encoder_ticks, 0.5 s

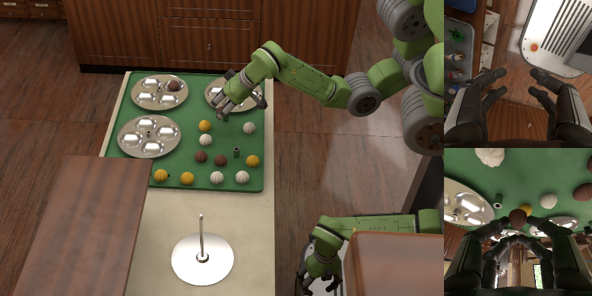R joints -17 -25 68 83 119 119 80, 537 -146 912, 54 -20 -82, 35 94 0, 27, tips 18 -21 146, 18 22 146, -18 6 146, -18 -6 146. L joints -4 -49 31 90 25 -85 49, 212 187 560, 0 0 -100, -94 -34 0, 39, tips 18 27 147, 18 -27 147, -18 -27 147, -18 27 147. Torso joints 635. Base. Camera 397 997 1889, 8 -70 -71, -99 -12 1
1851,1763,2819,2992,3406,3400,2954,27,18,-21,146,18,22,146,-18,6,146,-18,-6,146,1998,1485,2403,3073,2330,1078,2604,39,18,27,147,18,-27,147,-18,-27,147,-18,27,147,635,0,0,2048

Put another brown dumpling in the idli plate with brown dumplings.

1984,1983,2739,2803,3516,3289,2942,13,18,-15,145,18,14,145,-18,-2,143,-18,2,143,1998,1492,2390,3081,2331,1075,2605,39,18,28,147,18,-28,147,-18,-28,147,-18,28,147,635,0,0,2048
